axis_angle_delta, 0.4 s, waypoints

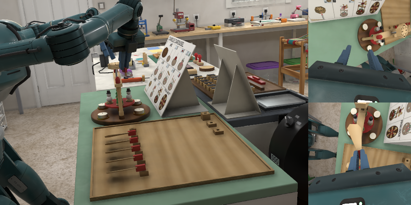R 477 -11 235, -15 41 -90, 93 37 1, 7. L 434 381 213, 25 -51 -82, -44 -82 37, 48. Base. Camera 429 -1167 450, 12 95 -29, 99 -14 -8

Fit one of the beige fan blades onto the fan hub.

right position: -0.1 6.3 3.0; rotation: 0.01 -0.01 -1.00 34.4; gripper: 0.0
left position: 0.0 0.0 0.0
base: 0.0 0.0 0.0
